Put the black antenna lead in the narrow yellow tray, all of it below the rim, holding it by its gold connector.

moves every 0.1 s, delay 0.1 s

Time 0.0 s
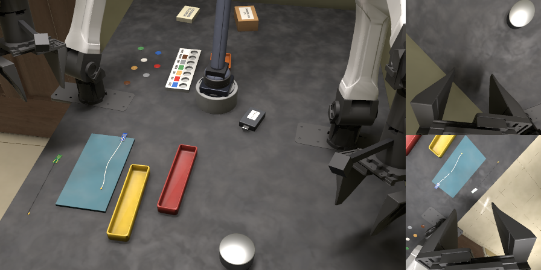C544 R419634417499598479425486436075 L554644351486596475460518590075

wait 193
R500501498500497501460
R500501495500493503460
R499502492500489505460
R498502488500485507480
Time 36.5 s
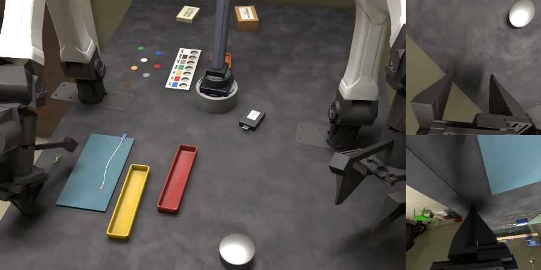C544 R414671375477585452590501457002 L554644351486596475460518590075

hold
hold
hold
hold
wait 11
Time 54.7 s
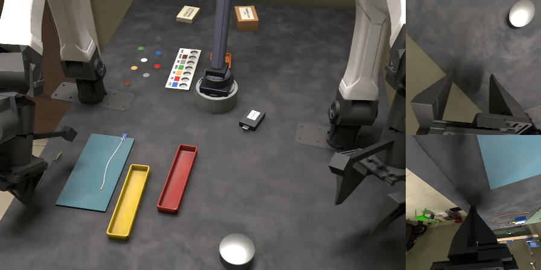C544 R414665377477586454590501457002 L554644351486596475460518590075

R500478504
R500487503
hold
hold
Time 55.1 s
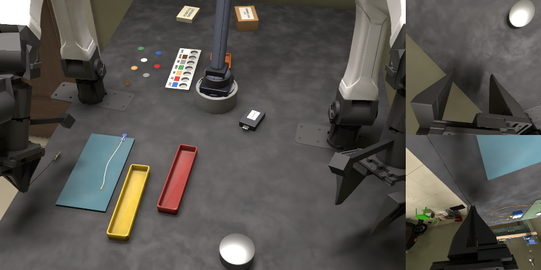C544 R414659378477586454590501457002 L554644351486596475460518590075

hold
hold
hold
hold
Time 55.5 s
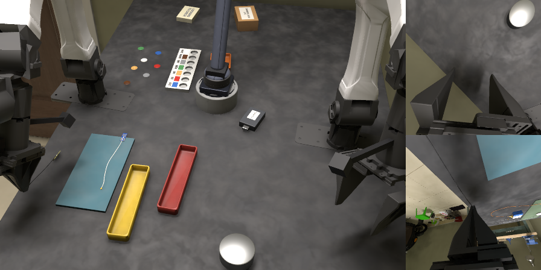C544 R414659379477586454590502457002 L554644351486596475460518590075

hold
hold
hold
hold
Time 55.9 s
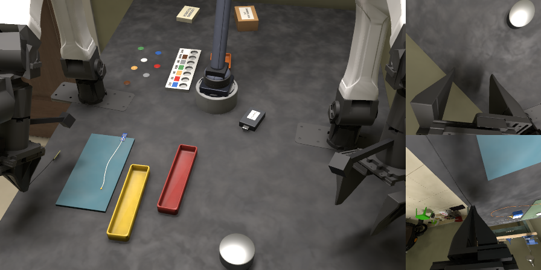C544 R414659379477586454590502457002 L554644351486596475460518590075

hold
hold
hold
hold
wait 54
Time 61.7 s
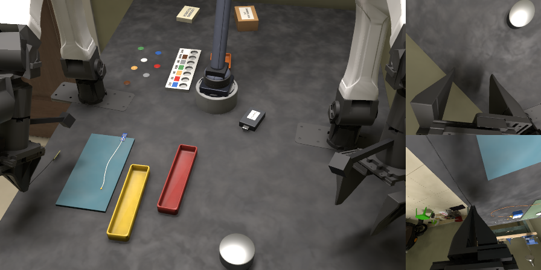C544 R414659379477586454590501457002 L554644351486596475460518590075

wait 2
R500496500
R500491501
R499485502
R500475504
R502467509
